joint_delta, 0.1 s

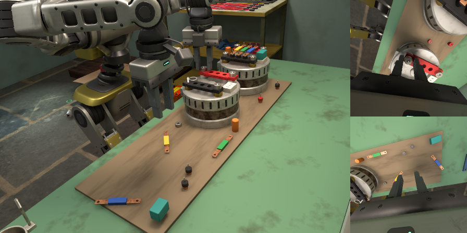R joints 120 44 -116 78 -68 91 28, 510 -290 1033, 0 0 -100, 3 -100 0, 31. L joints 99 22 -87 100 -80 95 5, 403 34 991, 0 0 -100, 96 27 0, 26. Torso joints 370. Base. Camera 890 -689 1338, -56 64 -52, 79 61 -10

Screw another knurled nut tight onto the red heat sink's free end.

R501500500499501501499500 L524500473499518480771500 T499
